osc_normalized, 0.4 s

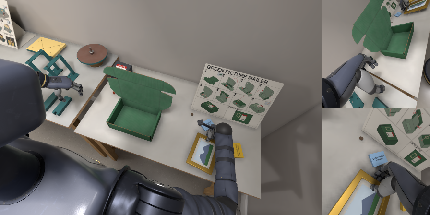R 486 -408 28, -29 4 -96, 95 -11 -29, 15, tips 16 32 124, 22 62 125, 5 62 125, -12 61 122, -28 58 109. L 386 318 221, -1 0 -100, -76 65 0, 64, tips 15 -7 125, 23 -86 125, 6 -86 125, -10 -40 66, -22 -39 60. Base. Camera 81 -221 885, 51 13 -85, 32 -95 4

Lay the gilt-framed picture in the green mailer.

[0.007, 0.002, 0.301, 0.000, 0.000, 0.000, 1.00, 0.000, 0.000, 0.000, 0.000, 0.000, 0.000, 0.000, 0.000, 0.000, 0.000, 0.000, 0.000, 0.000, 0.000, 0.000, 0.000, 0.000, 0.000, 0.000, 0.000, 0.000, -0.32, 0.000, 0.000, 0.000, 0.000, 0.000, 0.000, 0.000, 0.000, 0.000, 0.000, 0.000, 0.000, 0.000, 0.000, 0.000, 0.000, 0.000, 0.000]
